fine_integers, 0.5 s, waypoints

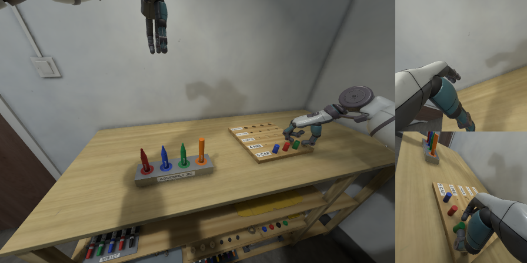R 528 -681 891, -1 0 -100, 81 58 0, 15, tips 24 32 133, 26 81 135, 8 55 93. L 819 -144 1276, 0 0 -100, -100 0 0, 119, tips 22 14 152, 30 -130 154, 6 -130 154. Base. Camera 257 -37 1263, 78 -35 -52, -41 -91 0
52812,-68093,89140,-14356,-27864,24,1491,2437,3242,13337,2589,8090,13549,810,5457,9254,81860,-14377,127605,22216,-22210,2,11900,2153,1355,15194,2992,-12964,15358,582,-13016,15447,0,0,0

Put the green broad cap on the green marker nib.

52796,-68087,88276,-14363,-27856,14,409,2447,3927,13346,2768,7120,13557,808,5459,9267,81871,-14392,127590,22217,-22210,2,11900,2153,1354,15194,2992,-12964,15358,582,-13016,15447,5,-3,0
